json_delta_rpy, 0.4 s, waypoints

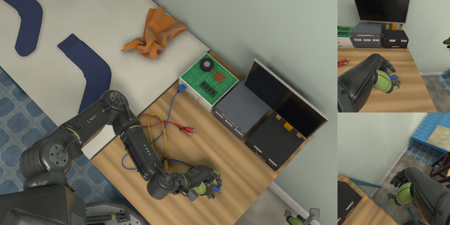R 692 -2 112, 6 63 -78, 73 -56 -39, 26, tips 15 26 124, 21 67 125, 4 67 126, -12 68 122, -28 70 109. L 489 126 46, 48 -45 -76, -69 -73 0, 16, tips 15 -25 125, 15 -69 125, 7 -43 74, -10 -40 66, -21 -40 59. Base. Camera 301 -54 1294, 6 35 -93, 98 -17 0

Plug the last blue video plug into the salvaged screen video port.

{"right": {"position": {"x": 0.3, "y": -0.1, "z": -0.4}, "rotation": {"roll": -0.1, "pitch": 0.0, "yaw": -0.4}, "thumb": {"thumb_x": -0.1, "thumb_y": 0.0, "thumb_z": 0.3}, "index": {"index_x": 0.0, "index_y": 0.2, "index_z": 0.0}, "middle": {"middle_x": 0.0, "middle_y": 0.2, "middle_z": 0.1}, "ring": {"ring_x": 0.0, "ring_y": 0.2, "ring_z": 0.0}, "little": {"little_x": 0.1, "little_y": 0.5, "little_z": 0.0}}, "left": {"position": {"x": -0.4, "y": 5.6, "z": -5.9}, "grip": 0.16, "thumb": {"thumb_x": 0.0, "thumb_y": -1.0, "thumb_z": 0.0}, "index": {"index_x": 0.0, "index_y": 1.0, "index_z": 0.0}, "middle": {"middle_x": 0.0, "middle_y": 0.0, "middle_z": 0.1}, "ring": {"ring_x": -0.1, "ring_y": 0.1, "ring_z": -0.2}, "little": {"little_x": -0.1, "little_y": -0.1, "little_z": -0.3}}}
